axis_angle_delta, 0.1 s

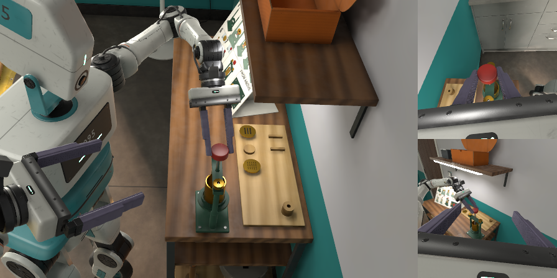R 330 -170 535, 46 85 -27, 87 -49 -7, 128. L 420 173 284, 40 -61 -68, -84 -55 0, 47. Base. Camera 624 -578 1154, -21 65 -73, 93 37 7

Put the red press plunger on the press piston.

right position: 0.0 0.0 0.0
left position: 0.0 0.0 -1.2; rotation: -0.61 -0.63 0.47 0.1; gripper: 3.7
base: 0.0 0.0 0.0
